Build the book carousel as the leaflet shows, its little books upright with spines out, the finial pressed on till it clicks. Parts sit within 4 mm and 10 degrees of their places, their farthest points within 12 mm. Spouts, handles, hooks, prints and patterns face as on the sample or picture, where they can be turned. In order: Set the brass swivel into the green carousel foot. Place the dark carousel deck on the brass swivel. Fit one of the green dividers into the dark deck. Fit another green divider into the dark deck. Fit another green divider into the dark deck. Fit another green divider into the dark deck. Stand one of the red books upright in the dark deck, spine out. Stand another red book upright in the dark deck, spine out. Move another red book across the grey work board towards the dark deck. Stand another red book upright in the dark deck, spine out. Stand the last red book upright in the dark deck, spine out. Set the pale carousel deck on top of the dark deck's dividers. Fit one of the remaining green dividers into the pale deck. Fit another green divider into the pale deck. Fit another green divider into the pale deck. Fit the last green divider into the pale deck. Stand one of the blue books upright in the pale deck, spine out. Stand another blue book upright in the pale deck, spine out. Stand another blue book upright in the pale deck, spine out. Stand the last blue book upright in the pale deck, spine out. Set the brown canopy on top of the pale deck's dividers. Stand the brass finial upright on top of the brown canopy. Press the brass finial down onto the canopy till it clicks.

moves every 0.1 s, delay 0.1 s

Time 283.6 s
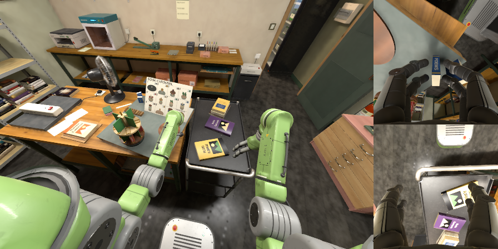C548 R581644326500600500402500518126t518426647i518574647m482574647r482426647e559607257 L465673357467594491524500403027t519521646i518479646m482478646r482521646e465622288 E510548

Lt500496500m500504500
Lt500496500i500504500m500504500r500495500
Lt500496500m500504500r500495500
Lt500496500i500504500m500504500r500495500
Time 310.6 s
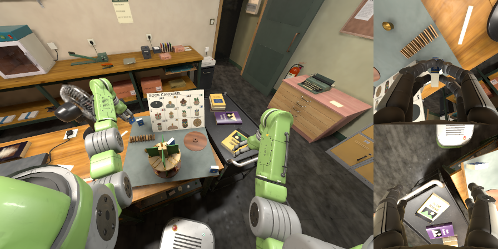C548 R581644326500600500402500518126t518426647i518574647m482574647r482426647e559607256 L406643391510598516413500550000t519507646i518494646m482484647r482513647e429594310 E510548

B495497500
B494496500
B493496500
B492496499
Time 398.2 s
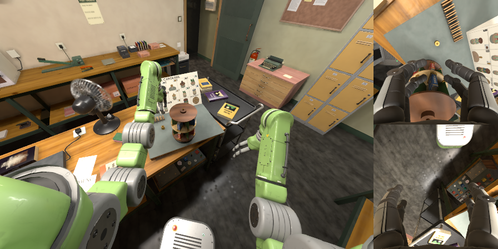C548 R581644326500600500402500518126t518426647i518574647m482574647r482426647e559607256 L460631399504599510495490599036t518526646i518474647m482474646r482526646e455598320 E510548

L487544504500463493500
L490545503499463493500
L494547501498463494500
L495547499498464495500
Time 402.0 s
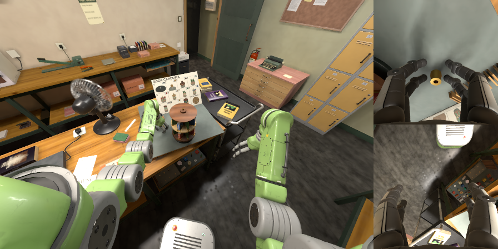C548 R581644326500600500402500518126t518426647i518574647m482574647r482426647e559607256 L454682401507599514412500547032t518524646i518476647m482476646r482524646e452617315 E510548

Lt500496500i500505500m500504500r500496500
Lt500496500i500505500m500505500r500496500
Li500505500m500500501r500501500
Lt500493498i500509497m500510497r500489497
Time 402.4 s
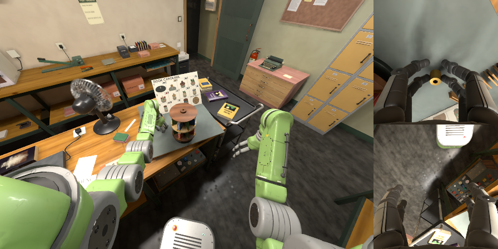C548 R581644326500600500402500518126t518426647i518574647m482574647r482426647e559608256 L454682401507599514412500547019t518517646i518482647m482481647r482519647e452617315 E510548

Lt500486494i500521491m500523490r500477490
Lt500481491i500527486m500531484r500468484
Lt500489494i500516491m500526487r500474487
Lt500509505i500488506m500501501r500499501
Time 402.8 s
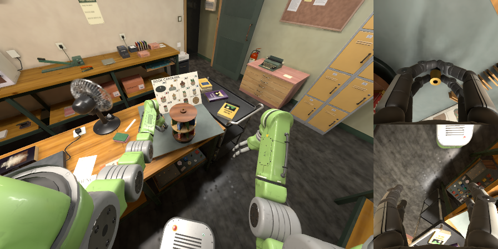C548 R581644326500600500402500518126t518426647i518574647m482574647r482426647e559607256 L454682401507599514412500547000t518507642i518496641m482483646r482516646e452617315 E510548

Lt500510505i500487506
Lt500509504
L500497499
L500494499t500501500i500499500m500503499
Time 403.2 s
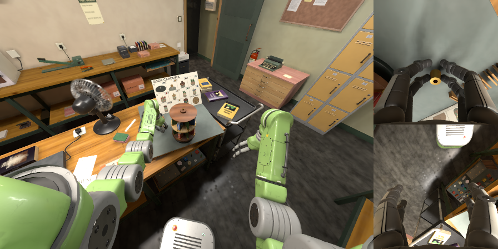C548 R581644326500600500402500518126t518426647i518574647m482574647r482426647e559608256 L454681402507599514412500547017t518517647i518484647m482482648r482518648e452617315 E510548

L500489499t500499500m500504499r500497499
L500485498r500496499
L500485498r500496498
L500487498m500505498r500495498
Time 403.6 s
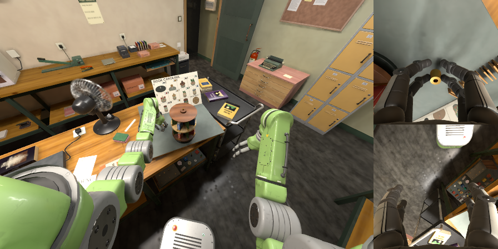C548 R581644325500600500402500518126t518426647i518574647m482574647r482426647e559607256 L454677401507599514412500547016t518516647i518484646m482482648r482518648e452617315 E510548

L500491499
Lr500495498
Lm500505498
Lm500506498r500494498
hold
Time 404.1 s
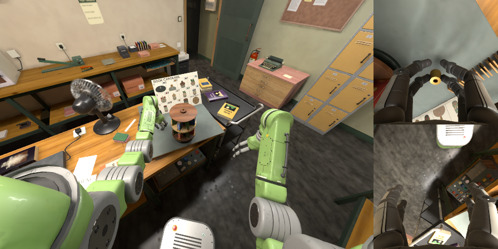C548 R581644325500600500402500518126t518426647i518574647m482574647r482426647e559607256 L454675401507599514412500547015t518516647i518484646m482482647r482518647e452617315 E510548

hold
L500491498501501501500t500498499i500502499m500505498r500495498
L500484497503504503500t500493497i500509497m500511496r500489496
L499482495507511508500t500488496i500516494m500518493r500482493
L497487492510519514500t500486494i500520491m500525489r500476489
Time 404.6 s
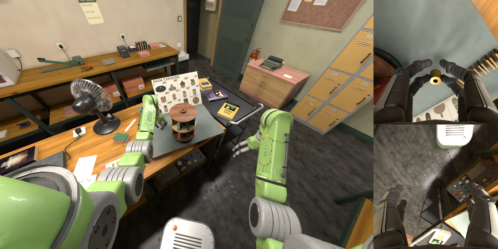C548 R581644325500600500402500518126t518426647i518574647m482574647r482426647e559607256 L453671401505598517414496551007t518511645i518489645m482483647r482517647e453619312 E510548

L495491490512524519500t500491496i500513494m500523490r500477490
L493495488512526522500t500508503i500491504m500503500r500497500
L492498487511526525500i500490504
L493500487509526527500m500504500r500496500
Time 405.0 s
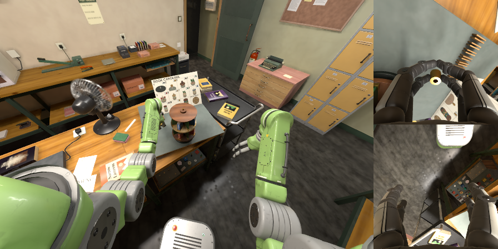C548 R581644326500600500402500518126t518426647i518574647m482574647r482426647e559607256 L450668398486593535442464573001t518510645i518493644m482483647r482517647e456630299 E510548

L494500488507524528500i500496502m500506499r500494499
L494500488506523529500m500507498
L495500487505522530500r500494498
L496501486504520531500m500508497r500493498
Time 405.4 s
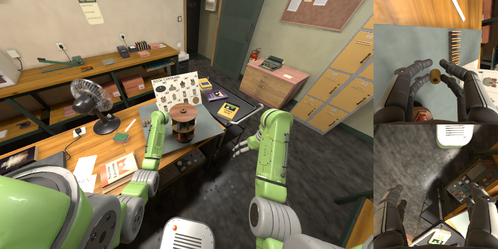C548 R581644326500600500402500518126t518426647i518574647m482574647r482426647e559608256 L447668394466578553491442581013t518514647i518486647m482482648r482517648e459638284 E510548

L497501486502518532500r500493497
L497501486500516534500m500509496r500492497
L496501486499515535500m500510496
L496502486498513535500r500491497
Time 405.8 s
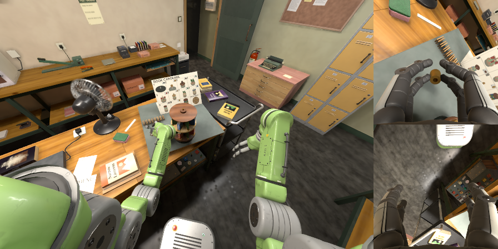C548 R581644326500600500402500518126t518426647i518574647m482574647r482426647e559608257 L445668389451559564535446577013t518515647i518486647m482482648r482517648e459642275 E510548

L496504486497511535500m500511496
L496506486497509534500r500490496
L496507489497506530500m500512496
L497509492497504525500r500489496
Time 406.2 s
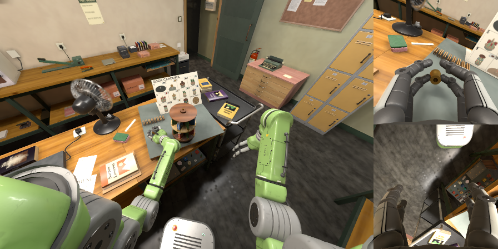C548 R581644326500600500402500518126t518426647i518574647m482574647r482426647e559608257 L443669383438530572570481569013t518515647i518486647m482483647r482517647e459646264 E510548

L498509496498502517500m500513495r500489496
L500509498499501510500
L500509499500500505500m500514495r500488496
L499508499m500514495r500488495
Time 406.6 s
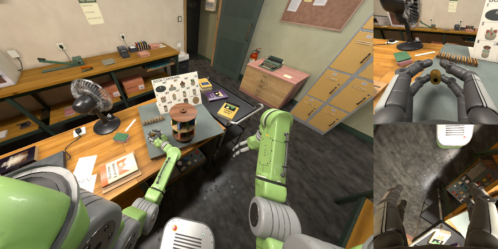C548 R581644326500600500402500518126t518426647i518574647m482574647r482426647e559608257 L442673382434517573574499567013t518515647i518486647m482483647r482517647e459646265 E510548

L499505498r500487495
Lm500515495
L500500499m500515494r500486495
Lm500516494
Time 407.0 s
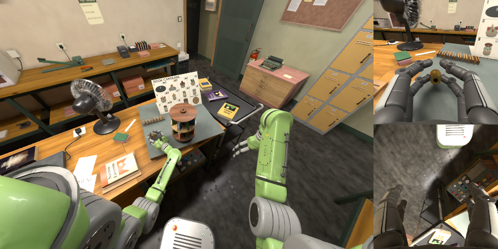C548 R581644326500600500402500518126t518426647i518574647m482574647r482426647e559608257 L442675382434517573574499567013t518515647i518486647m482483647r482517647e459646265 E510548

L500499499r500485494
Lm500517494
Lr500484494
Lm500517493
Lm500518493r500483494
L500501499
L500503499m500519493r500483493
L500504499r500482493
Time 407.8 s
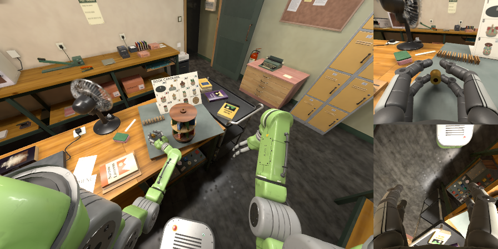C548 R581644326500600500402500518126t518426647i518574647m482574647r482426647e559608257 L442675382434517573574499567013t518515647i518486647m482484647r482517647e459646265 E510548

L499504499m500519492
L499504499r500481492
L500504499m500520492
L500504499r500480492
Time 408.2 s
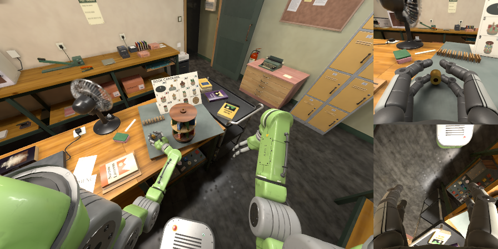C548 R581644326500600500402500518126t518426647i518574647m482574647r482426647e559608257 L442677382434517573574499567013t518515647i518486647m482484647r482517647e459646266 E510548

L500503499m500520491
L500502499r500479491
L500501499m500521491
Lr500478491
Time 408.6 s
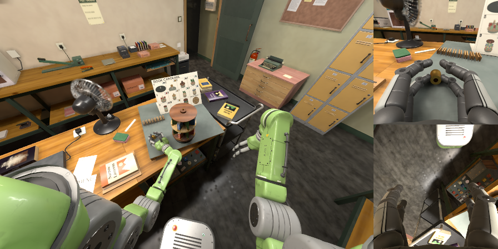C548 R581644326500600500402500518126t518426647i518574647m482574647r482426647e559608257 L442679382434517573574499567013t518515647i518486647m482484647r482517647e459646266 E510548

hold
Lm500522490r500477490
hold
L499500499
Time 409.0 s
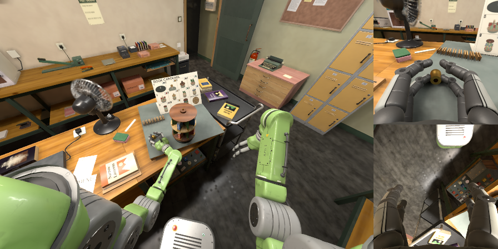C548 R581644326500600500402500518126t518426647i518574647m482574647r482426647e559608257 L442679382434517573574499567013t518515647i518486647m482484647r482517647e459646266 E510548

Lr500476490
L499501499r500476489
L498501499m500523490r500475489
Lm500523489
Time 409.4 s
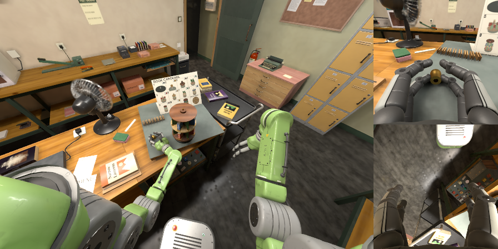C548 R581644326500600500402500518126t518426647i518574647m482574647r482426647e559608257 L442679382434517573574499567013t518515647i518486647m482484647r482517647e459647266 E510548

hold
Lm500524489r500474489
Lr500474488
hold
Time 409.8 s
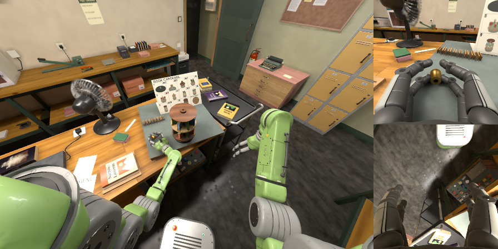C548 R581644326500600500402500518126t518426647i518574647m482574647r482426647e559608257 L442679382434517573574499567013t518515647i518486647m482484647r482517647e459647266 E510548

Lr500473488
hold
Lt500506500i500494500m500519490r500478489
Lt500511500i500488499m500512491r500485490
Li500489500m500510492r500487491
Li500493500m500510493r500489492
Lm500509494r500491494
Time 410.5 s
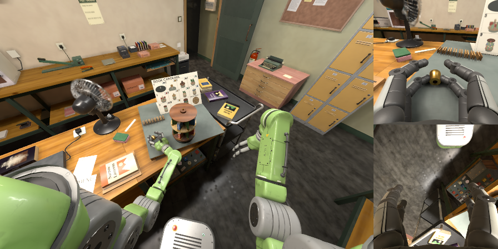C548 R581644326500600500402500518126t518426647i518574647m482574647r482426647e559608257 L442680382434517573574499567034t518525647i518475647m482482644r482516643e459647266 E510548

Lm500508496r500493496
Lm500506497r500495498
Lm500505499r500496499
Lm500504500r500498500
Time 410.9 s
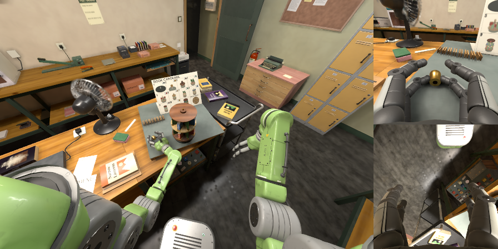C548 R581644326500600500402500518126t518426647i518574647m482574647r482426647e559608257 L442679382434517573574499567035t518525647i518475647m482482643r482517643e459647266 E510548

Lm500502501r500499501
Lm500501501r500501501
Lm500499501r500502501
Lm500498501r500503501
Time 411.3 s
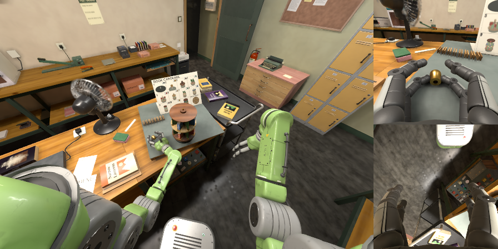C548 R581644326500600500402500518126t518426647i518574647m482574647r482426647e559608257 L442679382434517573574499567035t518525647i518475647m482481645r482519644e459647266 E510548

Lm500497501r500504502
Lm500495502r500505502
Lm500495501r500505501
Lm500496501
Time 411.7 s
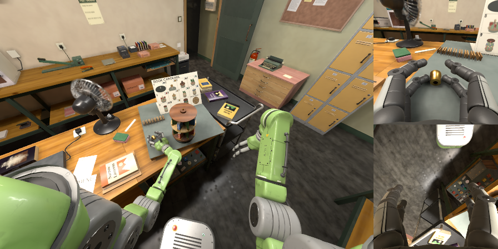C548 R581644326500600500402500518126t518426647i518574647m482574647r482426647e559608257 L442679382434517573574499567035t518525647i518475647m482478646r482523646e459647266 E510548

L500495499t500502500i500498500m500495500r500504500
L500488499
L499484499498500498500i500498500
L499484499495500496500
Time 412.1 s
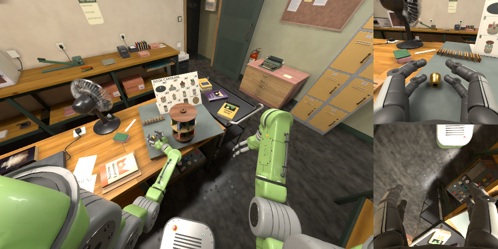C548 R581644326500600500402500518126t518426647i518574647m482574647r482426647e559608257 L442676382434519573574499567038t518527647i518473647m482473646r482527646e459646265 E510548

L498487501490500491500
L495491503483499485500
L494493505477499479500
L494496506474500476500
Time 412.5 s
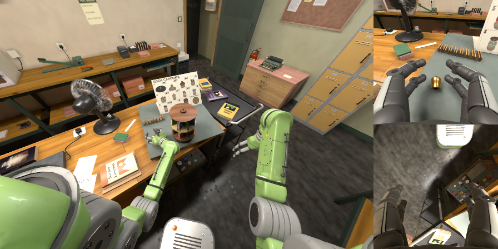C548 R581644326500600500402500518126t518426647i518574647m482574647r482426647e559608257 L440673383440547565573500568039t518527647i518473647m482472646r482527646e458644268 E510548

L495497506474501476500
L494498506473501476500e494481546
L494497506473501475500e490476554
L494496507473501475500
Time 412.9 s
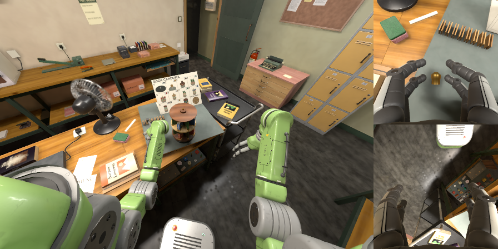C548 R581644326500600500402500518126t518426647i518574647m482574647r482426647e559607257 L439673386465585539574500567039t518527647i518473647m482472646r482527646e456636286 E510548

L494497507474500477500
L494498506477500479500
L496499503482500483500
L498500500488500488500
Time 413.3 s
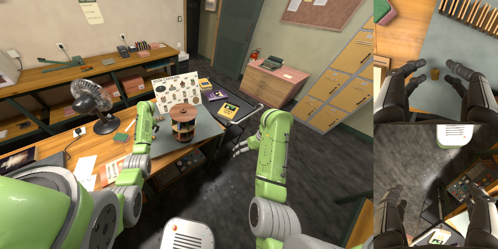C548 R581644326500600500402500518126t518426647i518574647m482574647r482426647e559608256 L437673387491599511574500567039t518527647i518473647m482472646r482527646e451625302 E510548

L499502499493500493500
L500505498
L500505498
L501503499500500500500
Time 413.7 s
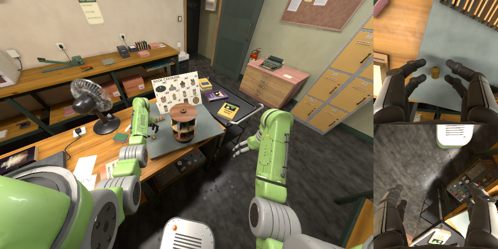C548 R581644326500600500402500518126t518426647i518574647m482574647r482426647e559608256 L437675387499600501574500567039t518527647i518473647m482472646r482527646e447618310 E510548

hold
L500499499
hold
hold
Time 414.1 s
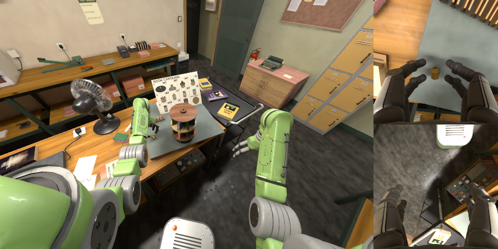C548 R581644326500600500402500518126t518426647i518574647m482574647r482426647e559608256 L437675387500600501574500567039t518527647i518473647m482472646r482527646e447618310 E510548

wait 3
L501498499
hold
L501498499
hold
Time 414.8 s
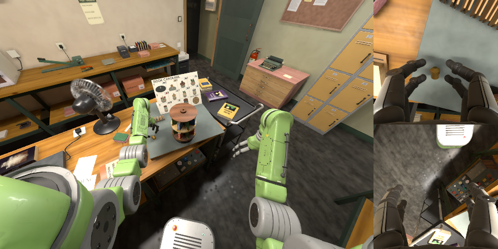C548 R581644326500600500402500518126t518426647i518574647m482574647r482426647e559608256 L438675387499600501574500567039t518527647i518473647m482472646r482527646e447618310 E510548

hold
L500504498
L500509498500500501500
L500510498
L500508498
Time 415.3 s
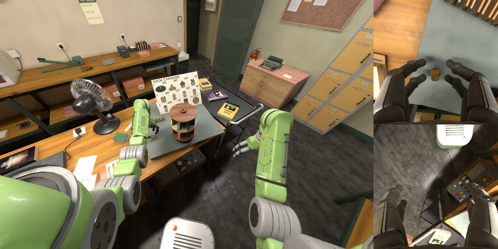C548 R581644326500600500402500518126t518426647i518574647m482574647r482426647e559608256 L438678387499600501574500567039t518527647i518473647m482472646r482527646e447619310 E510548

L500507498
L500507499
L500507499
L500506498
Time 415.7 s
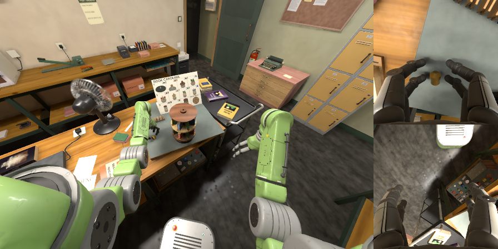C548 R581644326500600500402500518126t518426647i518574647m482574647r482426647e559608256 L437682387499600501574501567039t518527647i518473647m482472646r482527646e447620310 E510548

L501503498
hold
hold
L500499499
Lt500497500i500503500m500502500r500498500
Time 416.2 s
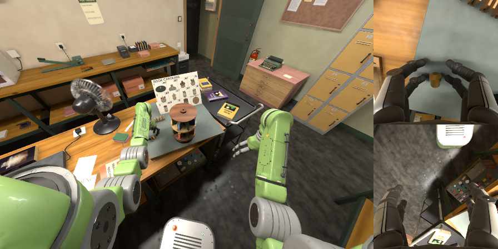C548 R581644326500600500402500518126t518426647i518574647m482574647r482426647e559608256 L437683387499600501574500567039t518527647i518473647m482472646r482527646e447620309 E510548

Lt500495500i500505500m500508500r500492500
Lt500495500i500505500m500510500r500490500
Lt500495500i500505500m500504500r500496500
Lt500495500i500505500m500504500r500496500
Lt500499500i500501500m500501500r500499500
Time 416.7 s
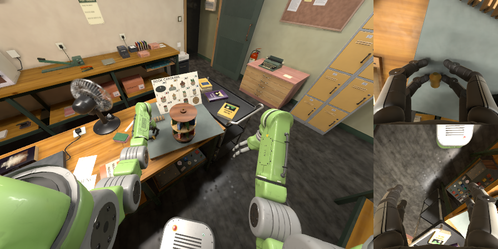C548 R581644326500600500402500518126t518426647i518574647m482574647r482426647e559608256 L437683387499600501574500567027t518521647i518478647m482479646r482520646e447620309 E510548

Lt500493497i500512496m500513496r500487496
Lt500484493i500524489m500525489r500475489
Lt500478490i500531484m500533483r500467483
Lt500486494i500521490m500531485r500469485
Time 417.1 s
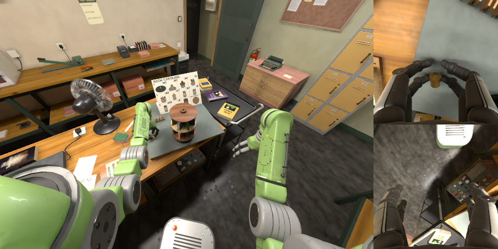C548 R581644326500600500402500518126t518426647i518574647m482574647r482426647e559608256 L437683387499600501574500567007t518513644i518489643m482482646r482518646e447620309 E510548

Lt500510505i500486507m500501501r500500501
Li500485507
Lt500509504m500501501
hold
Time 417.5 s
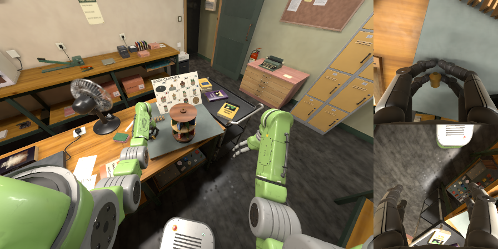C548 R581644326500600500402500518126t518426647i518574647m482574647r482426647e559608256 L437682387499600501574500567013t518516646i518486646m482481647r482519647e447620310 E510548

Lm500503500
L500497499r500498499
L500493499m500504499r500497499
L500489499
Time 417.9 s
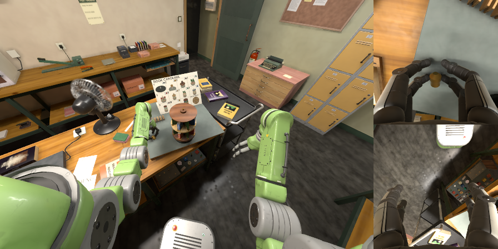C548 R581644326500600500402500518126t518426647i518574647m482574647r482426647e559608256 L437682387499600501574500567019t518518647i518482646m482481648r482519647e447620310 E510548

L500485499m500505498r500496499
L500485498
L501487498m500505498
L500492499r500495499
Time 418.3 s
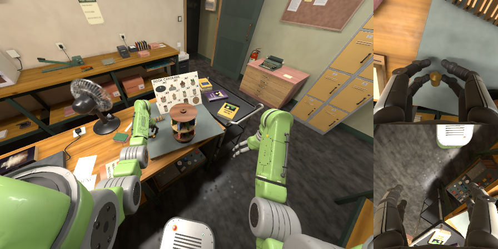C548 R581644326500600500402500518126t518426647i518574647m482574647r482426647e559608256 L437677387499600501574500567019t518518647i518482646m482481647r482519647e447619309 E510548

Lm500505498
L500498499r500494498
Lm500505498
Lr500493498
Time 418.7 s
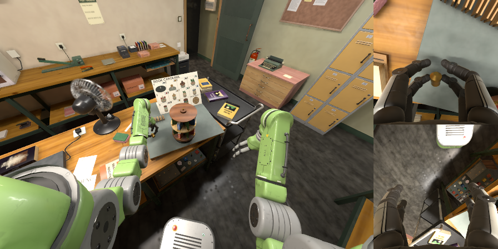C548 R581644326500600500402500518126t518426647i518574647m482574647r482426647e559608256 L437676387499600501574500567019t518518647i518482646m482482647r482519647e447618310 E510548

Lr500493498
L500497499t500498500i500502500m500503499r500496499
L500490499t500495498i500506498m500508497r500492497
L501480499t500490496i500513495m500515494r500485494
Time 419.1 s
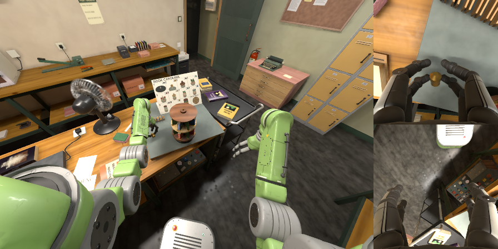C548 R581644326500600500402500518126t518426647i518574647m482574647r482426647e559608256 L437674387498600501574500567016t518516646i518484646m482481647r482519647e447618310 E510548

L503470498t500487495i500519492m500522491r500478491
L506462499501500500500t500491496i500513494m500520492r500480491
L511455499504501502500t500508503i500490504m500502500r500498500
L518451500508503505500i500489505r500497500
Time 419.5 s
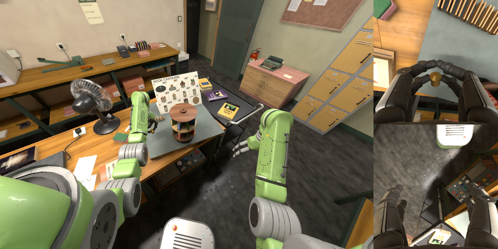C548 R581644325500600500402500518126t518426647i518574647m482574647r482426647e559607256 L440659387498600504575499566000t518509643i518494642m482482647r482518647e449614309 E510548

L524450499513504508500t500507503m500503500
L528451499517504510500m500505499r500495499
L530452498520505512500
L531453499521505513500m500506499r500494498
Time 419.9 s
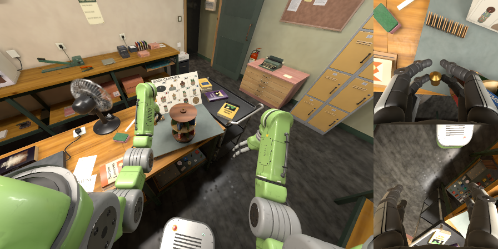C548 R581644326500600500402500518126t518426647i518574647m482574647r482426647e559607256 L450638388485595529579494561015t518516646i518485647m482481647r482519648e457616302 E510548

L532455499522505514500m500507499
L533457498522505515500r500493498
L536461497522505516500m500508498
L541466498522504516500m500508497r500492498
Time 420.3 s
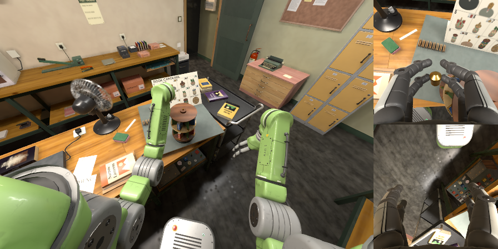C548 R581644326500600500402500518126t518426647i518574647m482574647r482426647e559608257 L462622389471578555584493553015t518516646i518485647m482481648r482519647e464619296 E510548

L546473499521504515500m500509497
L549477499520503515500r500491497
L548482499517503513500m500509496
L544486500515502511500m500510496r500490496
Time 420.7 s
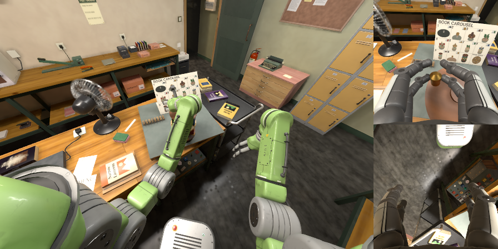C548 R581644326500600500402500518126t518426647i518574647m482574647r482426647e559608257 L484609389459547578588498547015t518516646i518485647m482482648r482519648e477625287 E510548

L534490501510502508500r500489496
L524494500506501504500
L513498499m500511496r500489496
L505504499r500488496
